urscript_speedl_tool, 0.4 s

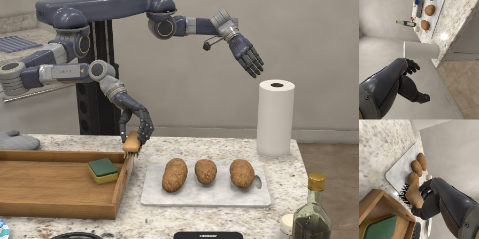R -143 640 1369, -6 77 -63, 100 0 -9, 40, tips 15 18 124, 21 73 126, 4 74 125, -12 67 122, -28 69 109. L 265 559 1776, 66 75 -9, 8 5 100, 79, tips 15 0 125, 21 -94 125, 4 -94 125, -12 -94 122, -28 -94 107. Camera 761, 0 39 92, 100 1 0

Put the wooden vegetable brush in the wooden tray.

speedl(in_tool([-0.108, -0.186, 0.085, 0.17, -0.01, 0.20]), a=5) # right
rq_move(187) # right
set_thumb([0.000, 0.000, 0.000]) # right
set_index([0.000, 0.000, 0.000]) # right
set_middle([0.000, 0.000, 0.000]) # right
set_ring([0.000, 0.000, 0.000]) # right
set_little([0.000, 0.000, 0.000]) # right
speedl(in_tool([0.000, 0.000, 0.000, 0.00, 0.00, 0.00]), a=5) # left
rq_move(44) # left
set_thumb([0.000, 0.000, 0.000]) # left
set_index([0.000, 0.000, 0.000]) # left
set_middle([0.000, 0.000, 0.000]) # left
set_ring([0.000, 0.000, 0.000]) # left
set_little([0.000, 0.000, 0.000]) # left
